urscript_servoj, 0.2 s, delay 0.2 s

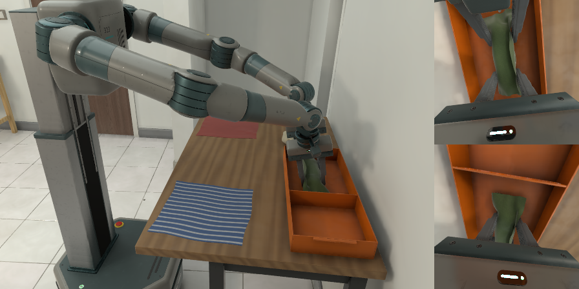R joints 78 22 -99 55 92 -55 -58, 814 -164 26, 22 20 -95, -98 1 -22, 51. L joints 77 -7 -102 30 -86 57 -54, 815 -69 25, 21 -20 -96, -98 0 -22, 50. Torso joints 772. Base. Camera 639 -1117 625, -13 88 -45, 99 14 -1
servoj([1.3651, 0.3837, -1.7343, 0.9655, 1.5983, -0.9639, -1.0098]) # right
rq_move(154) # right
servoj([1.3481, -0.1183, -1.7722, 0.5237, -1.4977, 0.9933, -0.9481]) # left
rq_move(155) # left
set_torso([0.772])
set_base([0.000, 0.000, 0.0000])

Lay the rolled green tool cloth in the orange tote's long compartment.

servoj([1.3623, 0.3804, -1.7324, 0.9571, 1.6013, -0.9640, -1.0161]) # right
rq_move(140) # right
servoj([1.3469, -0.1098, -1.7717, 0.5382, -1.5003, 0.9805, -0.9422]) # left
rq_move(141) # left
set_base([0.000, 0.000, -0.0002])
